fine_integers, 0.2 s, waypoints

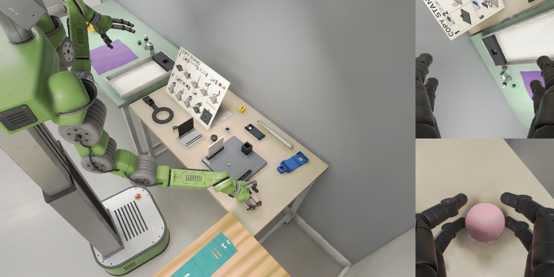R 588 -463 35, 59 -26 -76, -39 -92 0, 41, tips 18 -29 146, 18 28 146, -18 33 147, -18 -33 147. L 386 444 440, 61 10 -79, -76 38 -53, 126, tips 18 74 147, 18 -74 147, -18 -74 147, -18 74 147. Base. Camera 113 -837 1203, 32 53 -79, 86 -52 0
58820,-46261,3491,27677,-5643,10123,4075,1835,-2886,14639,1842,2789,14626,-1842,3299,14709,-1842,-3287,14692,38638,44418,43983,-14382,20669,-3676,12610,1842,7399,14658,1842,-7406,14654,-1842,-7406,14655,-1842,7406,14655,0,0,0

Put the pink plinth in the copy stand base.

58842,-45990,4163,27729,-5528,10132,4171,1836,-2924,14646,1842,2882,14637,-1842,2557,14638,-1842,-2539,14597,38633,44422,43985,-14382,20666,-3683,12610,1842,7402,14656,1842,-7410,14652,-1842,-7410,14652,-1842,7410,14652,0,0,0
